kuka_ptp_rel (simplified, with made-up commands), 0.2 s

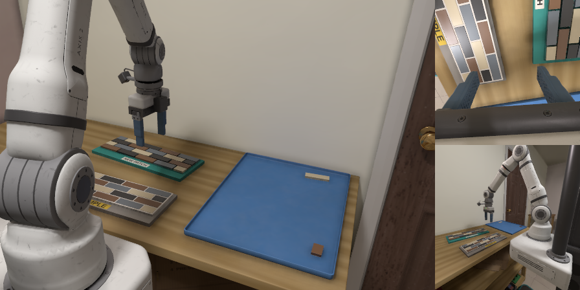R joints -13 19 119 0 41 -71, 490 101 160, 1 0 -100, 100 -10 1, 80. Torso joints 548. Base. Camera -263 -399 549, 84 34 -42, 39 -92 4

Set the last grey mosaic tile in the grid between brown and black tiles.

END
